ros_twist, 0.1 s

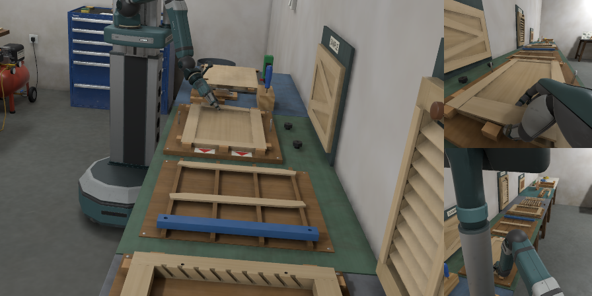R 481 525 27, -7 67 -74, 99 12 1, 25, tips 14 19 125, 15 74 125, 6 45 62. Base. Camera 2495 731 643, -92 -8 -37, -12 99 8

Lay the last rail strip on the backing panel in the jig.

twist: {linear: {x: -0.003, y: 0.010, z: -0.001}, angular: {x: 0.01, y: 0.06, z: 0.00}}
gripper: {position: 0.010}
thumb: {thumb_x: 0.000, thumb_y: 0.000, thumb_z: 0.000}
index: {index_x: 0.000, index_y: 0.000, index_z: 0.000}
middle: {middle_x: 0.000, middle_y: 0.000, middle_z: 0.000}
cmd_vel: {linear: {x: 0.000, y: 0.000}, angular: {z: 0.00}}
